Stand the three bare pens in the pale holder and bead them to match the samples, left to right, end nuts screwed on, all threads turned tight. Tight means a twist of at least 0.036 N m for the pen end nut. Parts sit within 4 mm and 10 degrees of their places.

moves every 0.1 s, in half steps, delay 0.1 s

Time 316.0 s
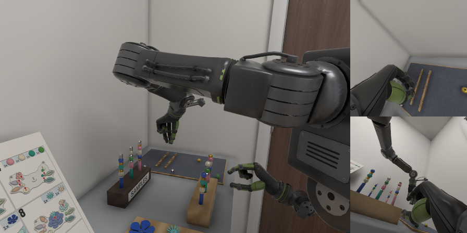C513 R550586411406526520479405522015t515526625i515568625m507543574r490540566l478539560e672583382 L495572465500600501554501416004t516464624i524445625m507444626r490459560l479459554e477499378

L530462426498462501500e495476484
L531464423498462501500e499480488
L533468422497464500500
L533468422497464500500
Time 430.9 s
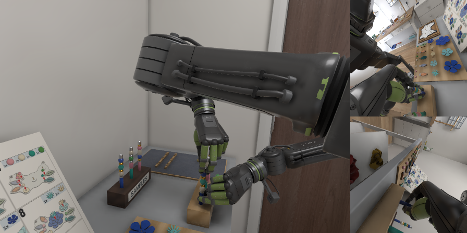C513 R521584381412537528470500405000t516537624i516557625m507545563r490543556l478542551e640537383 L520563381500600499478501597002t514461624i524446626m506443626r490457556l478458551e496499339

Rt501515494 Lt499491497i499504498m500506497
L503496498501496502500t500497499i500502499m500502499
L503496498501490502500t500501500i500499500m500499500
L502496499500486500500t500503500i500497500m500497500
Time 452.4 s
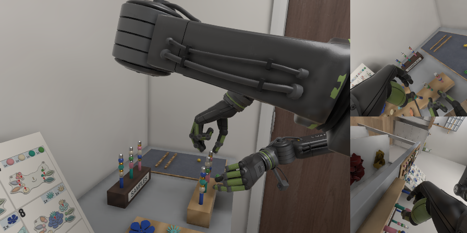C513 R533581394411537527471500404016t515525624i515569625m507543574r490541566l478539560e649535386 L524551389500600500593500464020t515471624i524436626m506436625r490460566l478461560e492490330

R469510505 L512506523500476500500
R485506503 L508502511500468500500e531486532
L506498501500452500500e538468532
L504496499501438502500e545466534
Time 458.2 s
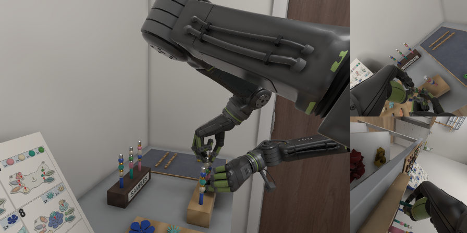C513 R526584395411537527471500404000t515536624i516556626m507545563r490542556l478541551e640537383 L525562395501600499592499460003t515462624i524446625m506442625r490460561l479460555e498484336

L502496496500606500500t500490496i499505498m500506497r500499497l501499498e438542407
L500498497500602500500l500499498
L499500498499596498500
L500498500500584497500t499490497i499503499m499505498r500499499l500499498
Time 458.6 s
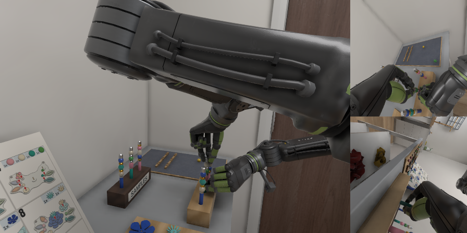C513 R526584395411537527471500404000t515536624i516556626m507545563r490542556l478541551e641537383 L525562394500600499535499406002t515462624i524447625m507443625r490459558l479459553e485492317

L500498500500572497500
L500498500499566498500
L500498500499566498500i499504498r500499499
L502498499500566497500
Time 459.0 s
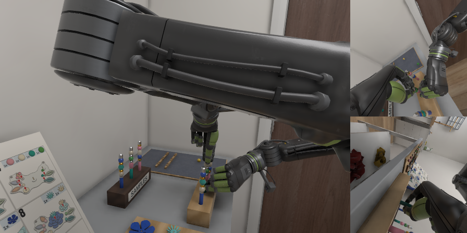C513 R526584395411537527471500404000t515536624i516556626m507545563r490542556l478541551e641537383 L524562394500600499478499403002t515462624i524446625m506443625r490458557l478458551e481495308

L502498499500566497500
L502498499500568500500
L503498500500574500500
L503498500500580497500
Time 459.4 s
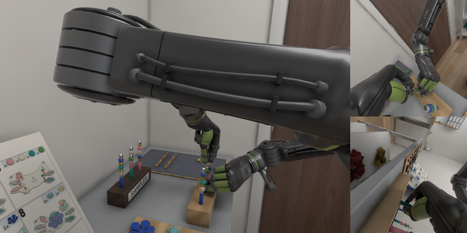C513 R526584395411537527471500404000t515536624i516556626m507545563r490542556l478541551e641537383 L524562395500600500434500425001t515461624i524447624m506443625r490458556l478458551e481499310

L503498500500590497500e521514564
L503498500500600500500
L504496499500606500500
L504496499500608500500t498491496i499503499m500506497r499499500e554510595
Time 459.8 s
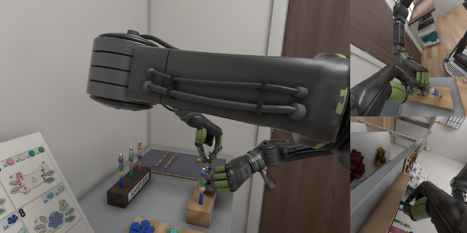C513 R526584396411537527470500404000t515536624i516556626m507545563r490542556l478541551e641537383 L524562395500600500402500482001t515461624i524447624m506442625r490458556l478458551e485502323

L503496500500608500500
L503496500500610500500e569502588
L503496498498596501500
L503496498500570503500
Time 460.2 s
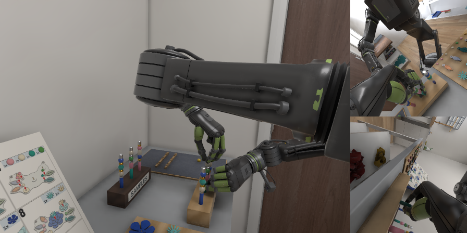C513 R526584396411537527471500404000t515536624i516556626m507545563r490542556l478541551e641537383 L524562396502600501420501559001t515461623i524447624m506442625r490457556l478458551e498504341

L503496498500542503500
L503494498500518503500t498491497i499502499
hold
hold
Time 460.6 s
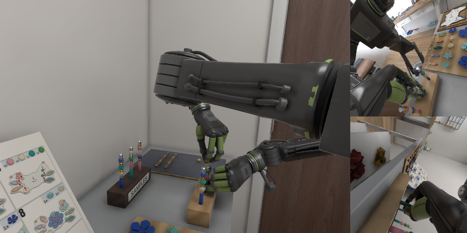C513 R526584395411537527471500404000t515536624i516556626m507545563r490542556l478541551e641537383 L524562396502600500445501584001t515461623i524447624m506443625r489457556l478458551e503504347

L503496498501498502500t499495499i500501500m500503499
L503496498501496502500t501500500i500501500m500501500
Rt502513496i503485494r499501499l500501500 L503496498501492502500t500502500i500498500m500498500
L503496498501486502500t500504500i500496500m500496500
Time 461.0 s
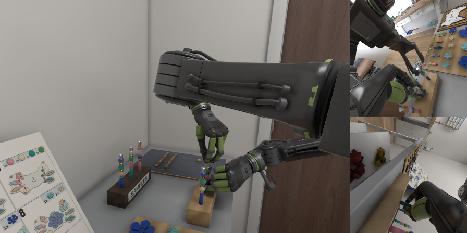C513 R526584395411537527471500404000t515536624i516556626m507545563r490542556l478541551e641537383 L524562396501600500444501583003t515462624i524447625m506442625r489457556l478458551e503504347

L500496497500472500500t500506500i501490500m500493500r500501502l500501501e490498490
L500498497500456500500t500507500i501489500r500500504l501503503
L500498497500430503500t500504500i500493500m500497500r500502506l501502505
L502498496500406503500t500502500i499497501r500501503l500501503e449496436
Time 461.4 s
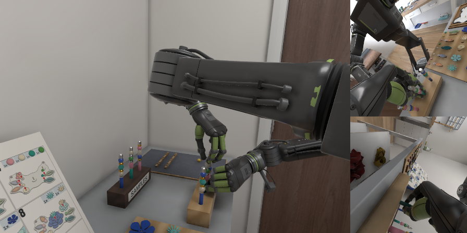C513 R526584395411537527471500404000t516536624i517556626m507545563r490543556l478542551e641537383 L524562396501600500428500570016t515468624i525438625m506436625r490458558l478460552e500504344

L501498494500394500500i499500501r500500502l500500502
L501498494502392499500m501500500r500500502l500500502
L502498496503392500500e452492414
L505498496501394502500r500500502
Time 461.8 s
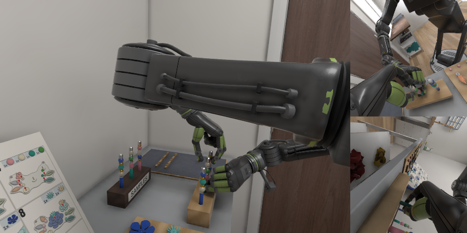C513 R526584395411537527471500404000t516536624i517556626m507545563r490543556l478542551e641537383 L524562395500600500400500501020t515470624i524435626m506435625r490458562l478461556e488503327

L505496496501404502500r500500502l501500502e475478432
L503498498501414502500
L503498498503422500500e492474461
L503498498503430500500r500501501l500500501
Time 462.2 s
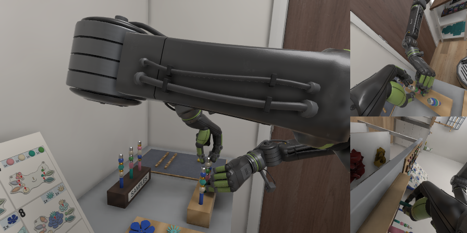C513 R526584395411537527471500404000t516536624i517556626m507545563r490543556l478542551e641537383 L524562395500600499425499434020t515471624i524436626m507435625r490459565l479461558e482499312

L503496498500436500500l500500501
L505498496500436500500e498506494
L506498498500432500500e495522496
L502498499501430502500e500522510
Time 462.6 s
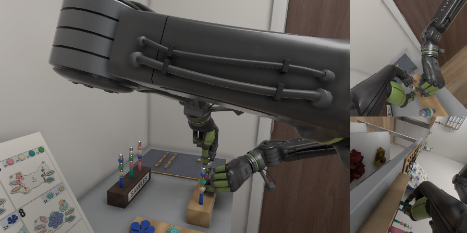C513 R526584395411537527471500404000t516536624i517556626m507545563r490543556l478542551e641537383 L524562395500600500466500406020t515471624i524436626m507435625r490459566l479461559e481495308

L503496500501426502500
L504494502501418502500
L504496502501408502500
L506496501501400502500e535482583
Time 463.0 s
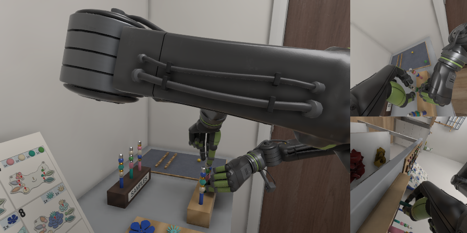C513 R526584395411537527471500404000t516536624i517556626m507545563r490543556l478542551e641537383 L524562394501600500522499402020t515471624i524436626m507435625r490459566l479461559e482498313

L504498499501394502500
L503496500500392503500
L503498500498392501500e556500588
L504498499498392501500e559494578
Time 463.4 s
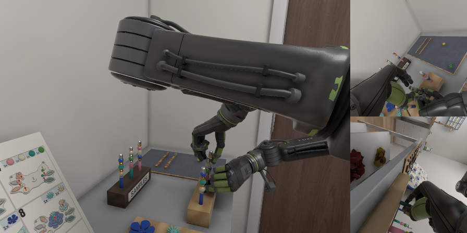C513 R526584395411537527471500404000t516536624i517556626m507545563r490543556l478542551e641537383 L525562395501600501584500446020t515471624i524436626m507435625r490459566l479461559e491496331

L503498498498392501500e566480571
L503498498498394501500e565472559
L502496499498394501500e564470550
L503496500498410501500
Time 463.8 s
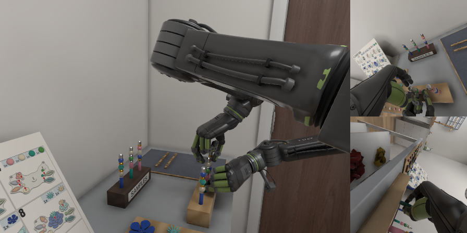C513 R526584395411537527471500404000t516536624i517556626m507545563r490543556l478542551e641537383 L525562395500600501597499523020t515471624i524436626m507435625r490459566l479461559e504492345

L503496500500436500500e529498523
L502498499500464500500
Rt503514495
hold
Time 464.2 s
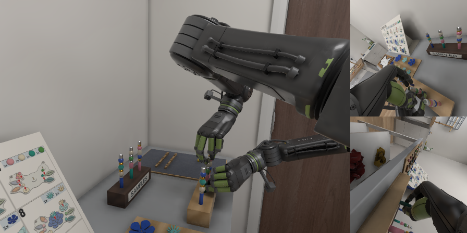C513 R526584395411537527471500404000t516536624i517556626m507545563r490543556l478542551e640537383 L525562396500600500573500568020t515471624i524436626m507435625r490459566l479461559e511490350

hold
L503498498t500496500i500505500m500505500
hold
Lt500496500i500506500m500505500
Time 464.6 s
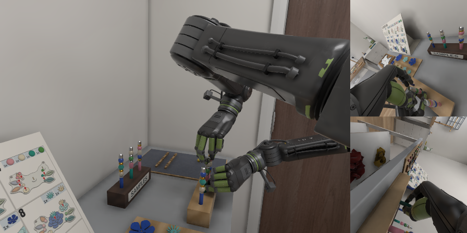C513 R526584395411537527471500404000t516536624i517556626m507545563r490543556l478542551e640537383 L525562395500600500573500568016t515469624i524438626m507438625r490459566l479461559e511490351

Lt500497500i500506500m500505500
Lt500497500i500506500m500505500
Lt500497500i500506500m500505500
Lt500499500i500502500m500501500
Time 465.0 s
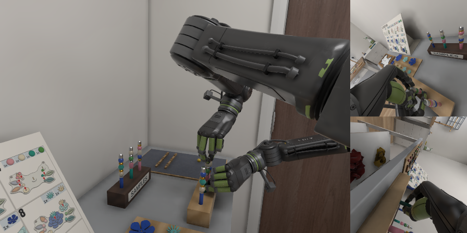C513 R526584395411537527471500404000t516536624i517556626m507545563r490543556l478542551e640537383 L525562395500600500573500568007t515466624i524444626m507443626r490459566l479461559e511490351

Lt500495498i499502498m499502498r500500499l500500499
Lt501492497i499503498m499503497r500500497l501500497
hold
Lm500505498r500500497
